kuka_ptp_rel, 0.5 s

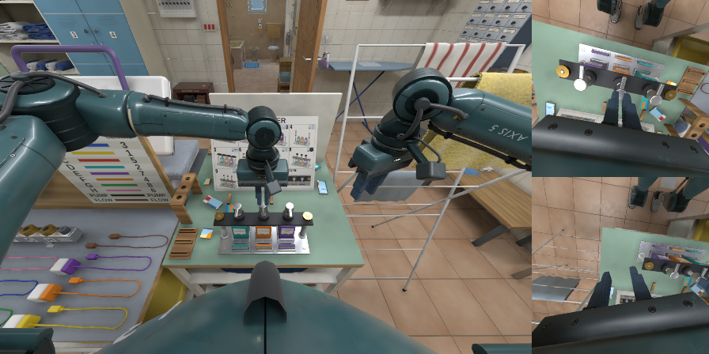R joints 88 57 -75 120 -84 102 43, 381 -223 265, 0 0 -100, -36 93 0, 33. L joints 101 16 -102 100 99 -80 -98, 410 7 198, 0 0 -100, 0 100 0, 8. Torso joints 453. Base. Head 0 44. Camera 112 0 565, 72 0 -69, 0 -100 0

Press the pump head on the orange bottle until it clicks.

R: PTP_REL {A1 0.08, A2 -0.15, A3 0.02, A4 -0.48, A5 0.10, A6 0.14, A7 -0.29}
L: PTP_REL {A1 -1.76, A2 -0.80, A3 -2.64, A4 -0.74, A5 -1.84, A6 2.83, A7 0.02}
L: GRIP(8.8)
SET_torso({t1 -1.7})
